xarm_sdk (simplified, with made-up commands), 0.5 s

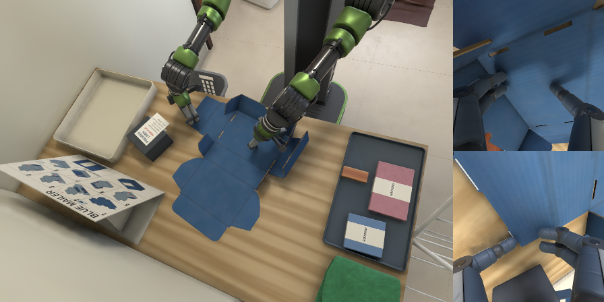R 521 -276 11, 31 22 -93, 41 85 34, 31, tips 0 -25 130, 12 23 131, -12 23 131. L 501 31 20, -12 -13 -98, 82 -58 -2, 70, tips 0 44 145, 12 -44 145, -12 -43 145. Base. Camera 856 230 884, -28 -33 -90, -43 88 -19
right.set_servo_cartesian([520.7, -275.7, 10.5, 159.9, 9.6, 150.5])
right.set_gripper_position(208)
right.move_thumb(0.0, -25.2, 130.0)
right.move_index(11.5, 22.6, 130.6)
right.move_middle(-11.5, 22.7, 130.7)
left.set_servo_cartesian([501.3, 30.5, 19.7, -178.8, 10.1, 54.8])
left.set_gripper_position(473)
left.move_thumb(0.0, 44.0, 144.5)
left.move_index(11.5, -43.7, 145.1)
left.move_middle(-11.5, -42.9, 145.4)
base.move(0.0, 0.0, 0.0)

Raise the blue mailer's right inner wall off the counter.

right.set_servo_cartesian([520.1, -280.0, 9.6, 159.6, 9.4, 150.4])
right.set_gripper_position(201)
right.move_thumb(0.0, -24.4, 130.0)
right.move_index(11.5, 22.7, 130.2)
right.move_middle(-11.5, 22.8, 130.2)
left.set_servo_cartesian([498.1, 31.9, 6.8, -177.7, 10.5, 54.8])
left.set_gripper_position(466)
left.move_thumb(0.0, 46.3, 145.7)
left.move_index(11.5, -36.4, 146.0)
left.move_middle(-11.5, -42.6, 145.5)
base.move(0.0, 0.1, 0.0)
